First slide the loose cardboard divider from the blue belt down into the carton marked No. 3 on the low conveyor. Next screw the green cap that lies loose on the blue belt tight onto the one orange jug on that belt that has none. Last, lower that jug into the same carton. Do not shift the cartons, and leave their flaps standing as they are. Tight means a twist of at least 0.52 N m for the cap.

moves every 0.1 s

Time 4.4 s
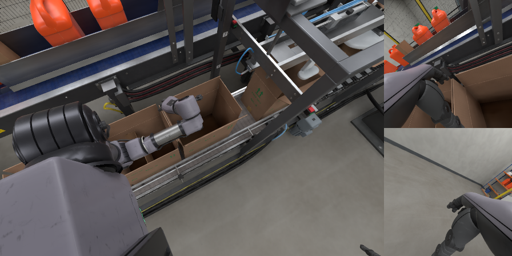C568 R645670193502600502491502400096t515488623i526605624m505606625r484606622l460602603e571616184 L479686345501600501575500434096t515512623i526395624m505394625r484394622l460398603e432652280 E562569

hold
E510491
E535470
E565445
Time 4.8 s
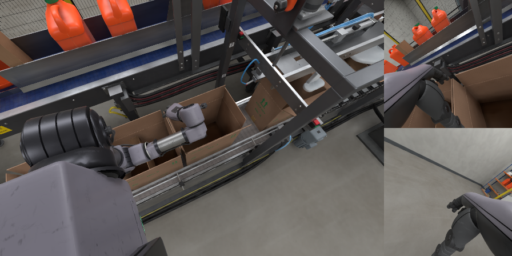C564 R641671181502600501483502401096t515488623i526605624m505606625r484606622l460602603e566617178 L488687345501600501570500428096t515512623i526395624m505394625r484394622l460398603e436653285 E567565

E583430
E580432
E555453
hold
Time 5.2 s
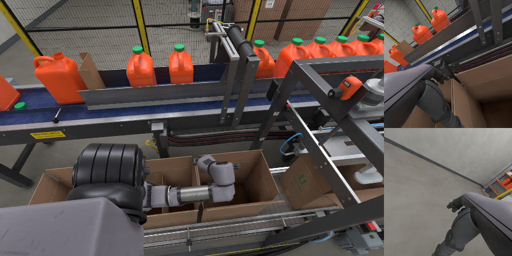C549 R618676137502600501454502411096t515488623i526605624m505606625r484606622l460602603e546621157 L522691340502600501545500411096t515512623i526395624m505394625r484394622l460398603e454658298 E585550

hold
hold
hold
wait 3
R500497500e500497500 L500497500e500497500
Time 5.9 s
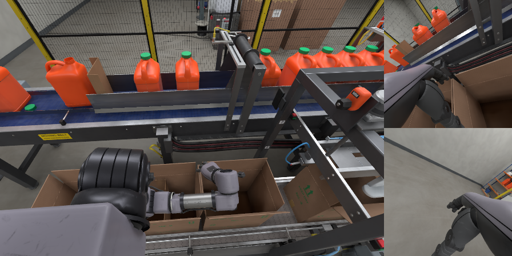C548 R616676134502600501452502412096t515488623i526605624m505606625r484606622l460602603e544622156 L524692339502600501543500410096t515512623i526395624m505394625r484394622l460398603e455658299 E586549

R500491500e500491500 L500491500e500491500
R500484500e500483500 L500484500e500484500
R500478500e500480500 L500478500e500480500
R500473500e500479499 L500473500e501479501
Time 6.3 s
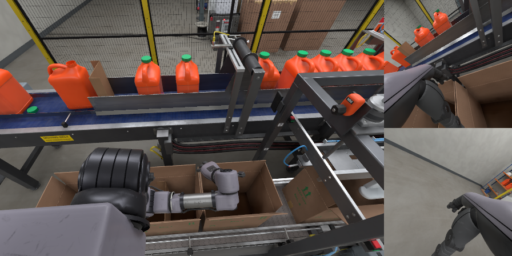C548 R616675134502600501452502412096t515488623i526605624m505606625r484606622l460602603e544623155 L524691339502600501543500410096t515512623i526395624m505394625r484394622l460398603e455659299 E586549

R500477500e500480500 L500477500e501480501
R500479500e500480500 L500479500e500480500
R500481500e500480500 L500481500e500480500
R500480500e500480500 L500480500e500480500
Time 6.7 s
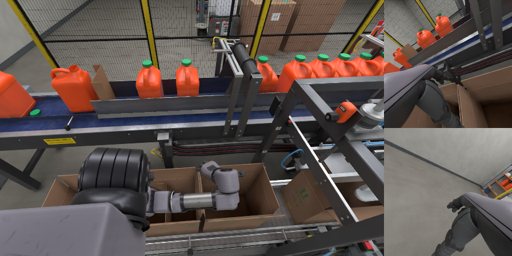C548 R616674134502600501452502412096t515488623i526605624m505606625r484606622l460602603e544623155 L524690339502600501543500410096t515512623i526395624m505394625r484394622l460398603e456659299 E586549

R500480500e500480500 L500481500e500480500
R500479500e500479500 L500479500e500479500
R500479500e500479500 L500479500e500479500
R500481500e500480500 L500480500e500480500
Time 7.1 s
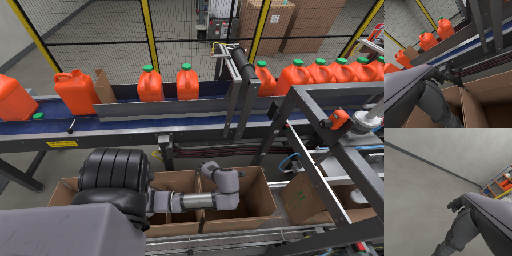C548 R616674134502600501452502412096t515488623i526605624m505606625r484606622l460602603e544623155 L524690339502600501543500410096t515512623i526395624m505394625r484394622l460398603e456659299 E586549

R500481500e500480500 L500481500e500480500
R500481500e500479500 L500481500e500479500
R500485500e500479501 L500486500e499479499
R500493500e500487501 L500493500e499487499
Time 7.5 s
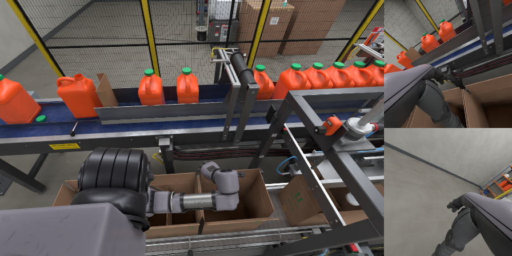C548 R616676134502600501452502412096t515488623i526605624m505606625r484606622l460602603e544623155 L524692339502600501543500410096t515512623i526395624m505394625r484394622l460398603e456659299 E586549

hold
hold
hold
hold
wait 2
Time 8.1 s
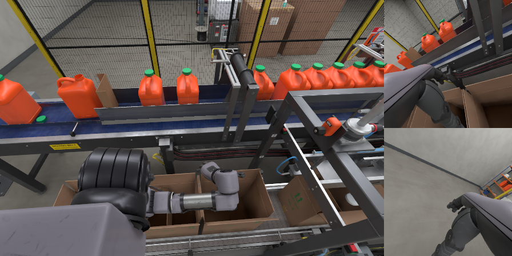C548 R616676134502600501452502412096t515488623i526605624m505606625r484606622l460602603e544622156 L524692339502600501543500410096t515512623i526395624m505394625r484394622l460398603e455658299 E586549

R499501498498500500500 L500500500
R499503494496500499500
R498505491494501498500
R497505487491501498500
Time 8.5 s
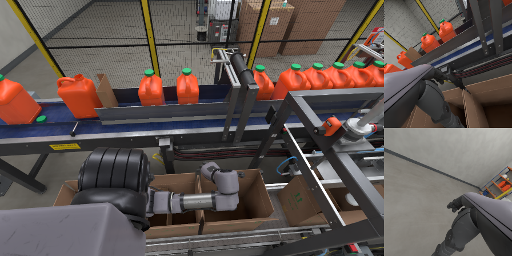C548 R615677131504600494451497413096t515488623i526605624m505606625r484606622l460602603e543623156 L524692339502600501543500410096t515512623i526395624m505394625r484394622l460398603e455658299 E586549

R496506484488500498500
R496507481485500497500
R495506478483500496500
R494504475481499495500
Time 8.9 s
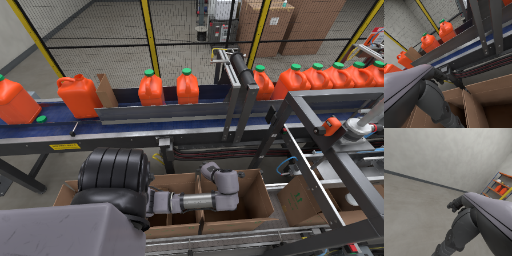C548 R613680121509595471451479415096t515488623i526605624m505606625r484606622l460602603e540628157 L524692339502600501543500410096t515512623i526395624m505394625r484394622l460398603e455658299 E586549

R493503474479498495500
R493500475477497494500
R492496476475495494500
R492492477474494493500
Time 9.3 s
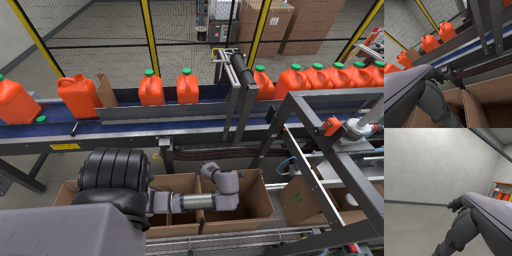C548 R611678109520579441453455424096t515488623i526605624m505606625r484606622l460602603e533636158 L524692339502600501543500410096t515512623i526395624m505394625r484394622l460398603e455658299 E586549

R493488480472492493500
R495483485472490493500
R496479491471486492500
R500473498470482492500
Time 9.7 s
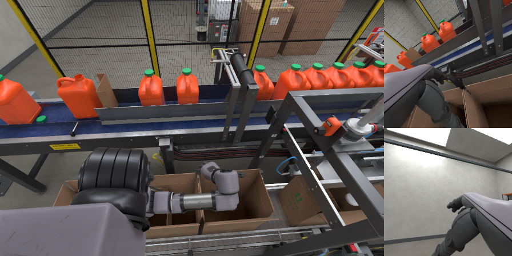C548 R610669102540545420459431440096t515488623i526605624m505606625r484606622l460602603e522644159 L524692339502600501543500410096t515512623i526395624m505394625r484394622l460398603e456658299 E586549

R506468508470478491500
R513462521471472491500
R519457535473465493500
R521458546477462495500
